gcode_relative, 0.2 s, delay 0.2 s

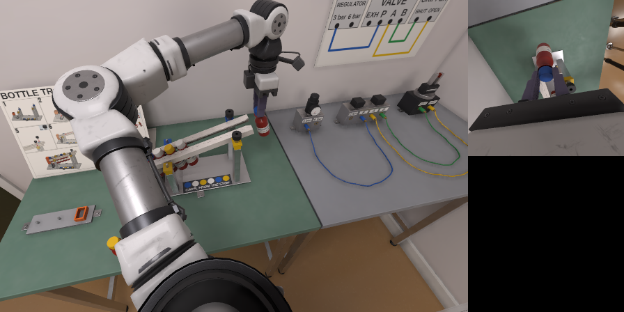R 720 -191 261, 0 0 -100, -100 -1 0, 26. Base. Camera 247 -17 626, 64 -14 -75, -21 -98 0

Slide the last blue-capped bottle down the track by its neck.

G91 G1 X0.0 Y0.0 Z0.0 A0.0 B0.0 C0.0 S17.0
